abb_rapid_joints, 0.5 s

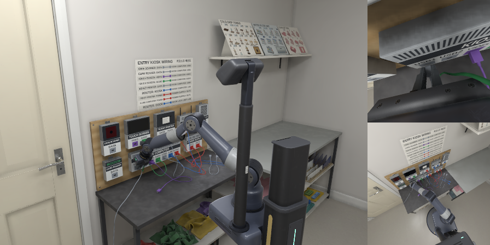R joints -34 59 56 -20 33 33, 673 360 98, 56 15 -82, 26 -97 0, 15. Torso joints 442. Base. Camera -828 842 820, 85 -46 -27, -48 -88 0
MoveAbsJ [-33.7,58.8,56.5,-20.0,32.6,32.7], vmax, fine, tool0;
g_MoveTo 14.7;
Set_torso [442.4];
Set_base [0.0,0.0,0.0];

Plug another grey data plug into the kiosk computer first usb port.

MoveAbsJ [-33.1,61.1,52.2,-18.2,33.7,30.1], vmax, fine, tool0;
g_MoveTo 0.0;
